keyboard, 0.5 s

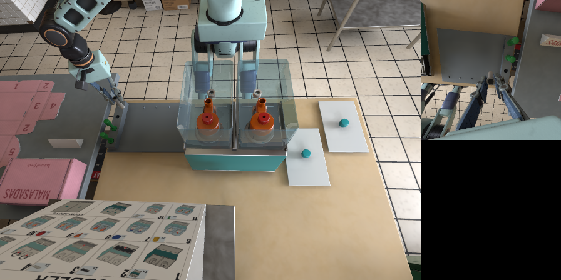R -401 588 452, -1 100 -1, -95 -1 -32, 18. Base. Camera 780, -7 91 41, 100 7 0

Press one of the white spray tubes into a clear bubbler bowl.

> d101 r84 s19 q30 x18
